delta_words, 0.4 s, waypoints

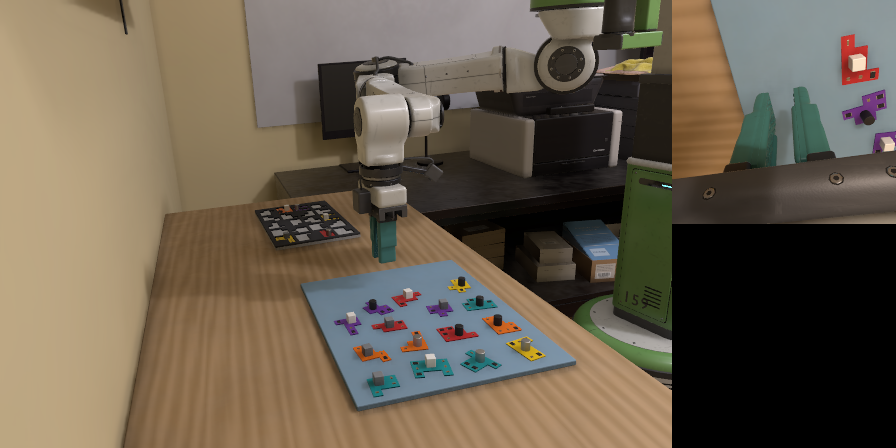R 61 340 857, 0 100 0, 30 0 -95, 19. Base. Camera 404, -2 32 95, 100 6 0

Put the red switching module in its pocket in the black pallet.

R right 25 down 17 near 65 ccw 1 B500500500
